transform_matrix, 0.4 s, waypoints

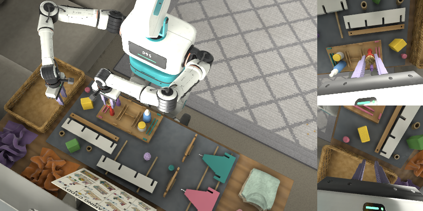R 460 -319 128, 0 0 -100, 96 29 0, 34. L 370 -90 146, 0 0 -100, 4 -100 0, 32. Base. Camera 904 443 1583, -40 -20 -89, -49 87 3
right matrix: -0.293 0.956 0.001 0.460 0.956 0.293 -0.004 -0.319 -0.004 0.000 -1.000 0.128; gripper: 0.034
left matrix: 0.999 0.036 -0.001 0.370 0.036 -0.999 -0.001 -0.090 -0.001 0.001 -1.000 0.146; gripper: 0.032
base: 0.000 0.000 0.000

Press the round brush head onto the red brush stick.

right matrix: -0.297 0.955 0.002 0.460 0.955 0.297 -0.005 -0.319 -0.006 0.000 -1.000 0.128
left matrix: 0.999 0.034 0.003 0.370 0.034 -0.999 -0.008 -0.089 0.003 0.008 -1.000 0.136; gripper: 0.020
base: 0.000 0.000 0.001
